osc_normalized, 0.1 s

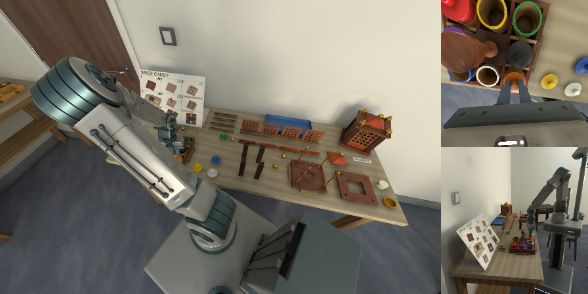R 424 -164 80, 0 0 -100, -80 -60 0, 16. Base. Head -55 52. Camera -33 89 743, 36 -50 -79, -82 -58 0

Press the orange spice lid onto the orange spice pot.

[0.000, 0.000, 0.000, 0.000, 0.000, 0.000, 0.99, 0.000, 0.000, 0.000, 0.000, 0.000]
